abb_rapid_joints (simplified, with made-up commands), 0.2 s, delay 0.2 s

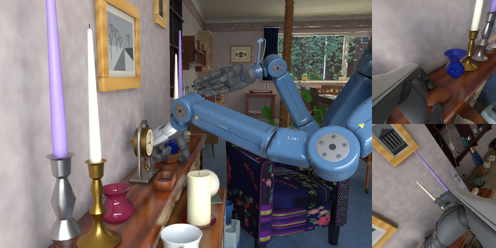R joints 21 16 -13 131 4 -76 103, 762 -157 292, 69 67 -28, 67 -74 -11, 136, tips 21 -15 175, 30 148 177, 6 149 178, -18 150 173, -40 147 146. L joints 45 11 -34 73 45 -64 19, 888 -15 3, -12 -40 -91, -96 29 0, 31, tips 22 -30 158, 23 -103 160, 9 -62 106, -14 -57 94, -30 -56 84. Torso joints 336. Camera 660 1117 315, 15 -98 -15, -99 -15 0
T_ROB_R: MoveAbsJ [20.9,16.4,-13.0,131.5,4.2,-75.6,103.3], v10, fine, tool0;
T_ROB_R: g_MoveTo 136.3;
T_ROB_R: Set_thumb [21.2,-15.5,175.3];
T_ROB_R: Set_index [29.9,148.4,177.0];
T_ROB_R: Set_middle [5.6,149.1,178.0];
T_ROB_R: Set_ring [-17.8,149.7,172.7];
T_ROB_R: Set_little [-39.9,147.0,145.9];
T_ROB_L: MoveAbsJ [45.2,11.3,-34.0,72.5,45.0,-64.3,19.1], v10, fine, tool0;
T_ROB_L: g_MoveTo 31.1;
T_ROB_L: Set_thumb [22.3,-30.0,157.7];
T_ROB_L: Set_index [22.5,-103.0,159.6];
T_ROB_L: Set_middle [9.1,-61.8,105.5];
T_ROB_L: Set_ring [-13.9,-57.3,93.5];
T_ROB_L: Set_little [-30.2,-55.6,84.2];
Set_torso [336.0];

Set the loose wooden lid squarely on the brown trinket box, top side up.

T_ROB_L: MoveAbsJ [45.1,11.3,-34.0,72.4,45.0,-64.1,19.0], v10, fine, tool0;
T_ROB_L: g_MoveTo 23.9;
T_ROB_L: Set_thumb [23.7,-35.4,155.1];
T_ROB_L: Set_index [23.5,-98.0,156.6];
T_ROB_L: Set_middle [9.1,-61.1,104.8];
T_ROB_L: Set_ring [-13.9,-57.4,93.4];
T_ROB_L: Set_little [-30.2,-56.1,83.7];
